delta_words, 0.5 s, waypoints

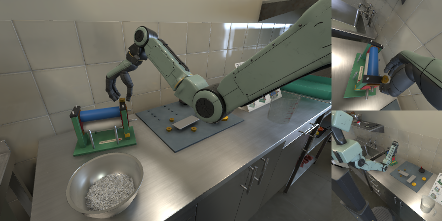R -196 256 647, 0 100 1, -98 0 19, 39, tips 19 27 148, 27 85 150, 5 85 150, -16 86 146. Base. Camera 448, -1 45 89, 100 2 0

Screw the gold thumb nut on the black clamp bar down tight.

R right 1 tipnear 1 ccw 2 close 8t500506500i500495500m500494500r500494500 B500500500
